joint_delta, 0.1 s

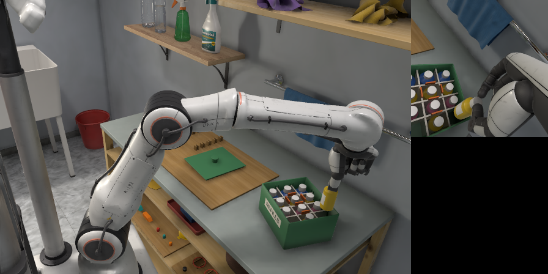R joints 26 21 75 12 79 -89, 677 -165 205, 0 1 -100, 85 53 0, 6, tips 24 47 155, 25 84 157, 9 64 90, -14 60 80, -31 60 72. Torso joints 343. Base. Camera -40 -658 787, 44 75 -50, 88 -48 4

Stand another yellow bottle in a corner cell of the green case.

R502502496498498500494t502517492i503484492m500500500r500500500l501499501 B500500500
